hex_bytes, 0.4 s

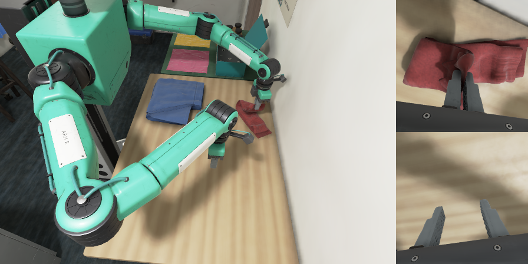R 73 635 408, 0 100 1, -9 1 -100, 52. L 301 722 757, 0 100 0, 13 0 -99, 5. Base. Camera 804, 2 77 63, 100 -3 0

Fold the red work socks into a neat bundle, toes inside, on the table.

80080080080080080087E7EA95A95F7EE80D6EAFFF800800800
